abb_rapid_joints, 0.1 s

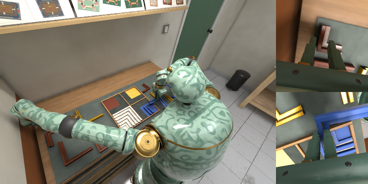R joints 111 36 -92 133 -116 107 -18, 356 -113 88, 0 -1 -100, -99 15 0, 9. L joints -66 134 37 25 164 -82 -7, 613 611 57, 22 1 -98, 1 -100 -1, 24. Torso joints 245. Base. Camera -29 414 773, 53 -46 -71, -60 -80 7
T_ROB_R: MoveAbsJ [111.4,35.8,-92.1,132.9,-115.8,106.5,-18.2], vmax, fine, tool0;
T_ROB_R: g_MoveTo 8.9;
T_ROB_L: MoveAbsJ [-66.4,134.4,36.8,24.7,164.2,-82.1,-6.5], vmax, fine, tool0;
T_ROB_L: g_MoveTo 23.9;
Set_torso [244.9];
Set_base [0.0,0.0,0.0];

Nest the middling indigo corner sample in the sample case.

T_ROB_R: MoveAbsJ [113.1,29.5,-93.6,129.5,-113.7,103.4,-37.7], vmax, fine, tool0;
T_ROB_R: g_MoveTo 0.0;
T_ROB_L: MoveAbsJ [-66.5,134.4,36.9,24.5,164.4,-82.2,-6.6], vmax, fine, tool0;
